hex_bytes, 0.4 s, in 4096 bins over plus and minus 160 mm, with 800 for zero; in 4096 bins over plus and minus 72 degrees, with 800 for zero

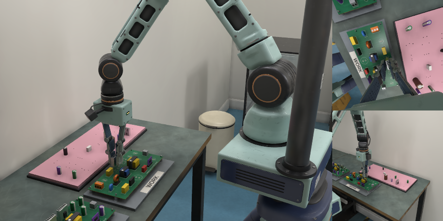R -153 583 1021, 0 100 0, -92 0 40, 13. Base. Camera 630, 0 39 92, 100 0 0

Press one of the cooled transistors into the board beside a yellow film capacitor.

7F77F984B800800800FFF800800800
